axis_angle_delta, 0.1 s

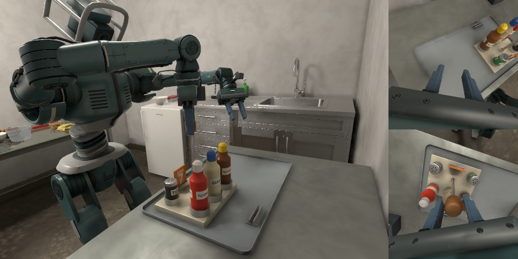R 494 -41 224, 0 1 -100, -49 87 1, 40. L 509 271 191, 49 -46 -74, -68 -73 0, 38. Base. Camera 832 -538 390, -53 80 -27, 84 54 -6

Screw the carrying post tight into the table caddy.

right position: 0.0 0.0 0.0; rotation: 0.01 -0.04 1.00 0.4
left position: 0.0 0.0 0.0
base: 0.0 0.0 0.0
